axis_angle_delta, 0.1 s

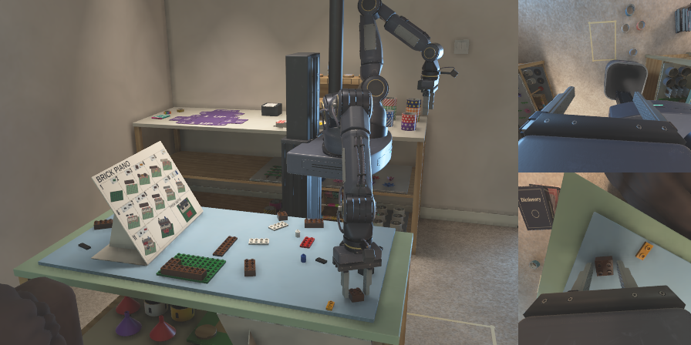R 282 -725 35, 0 0 -100, -78 -62 0, 44. L 272 263 317, 0 0 -100, 0 -100 0, 110. Base. Camera 592 -1820 719, -44 84 -31, 89 46 -3

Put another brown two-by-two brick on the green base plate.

right position: -0.1 0.0 0.0; gripper: 1.9
left position: 0.0 0.0 0.0
base: 0.0 0.0 0.0
